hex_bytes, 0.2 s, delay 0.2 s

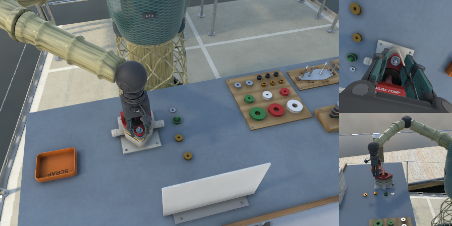R -106 760 543, 0 100 0, -97 0 -24, 37. Base. Camera 879, 0 78 62, 100 0 0

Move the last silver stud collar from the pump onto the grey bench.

7FC801807800800800AC9800800800
